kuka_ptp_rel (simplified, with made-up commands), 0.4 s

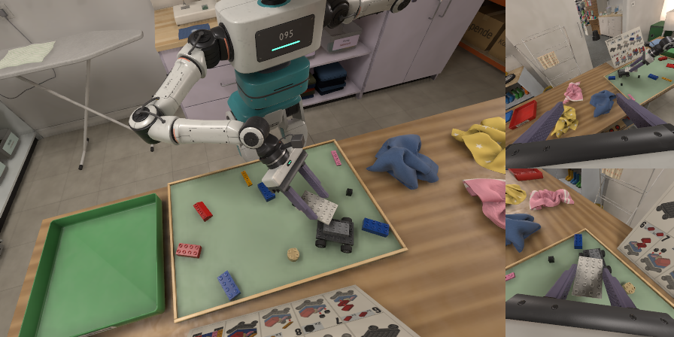R joints 74 52 -74 107 -116 55 25, 596 -149 97, 59 38 -72, 54 -84 0, 63. L joints -11 81 82 121 -66 97 4, 335 368 409, 76 -34 -55, -48 -87 -13, 128. Torso joints 323. Base. Camera 815 -379 674, -57 18 -80, 41 91 -9

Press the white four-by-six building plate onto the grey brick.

R: PTP_REL {A1 1.09, A2 -0.54, A3 0.75, A4 -14.76, A5 24.35, A6 -2.57, A7 -35.83}
R: GRIP(52.6)
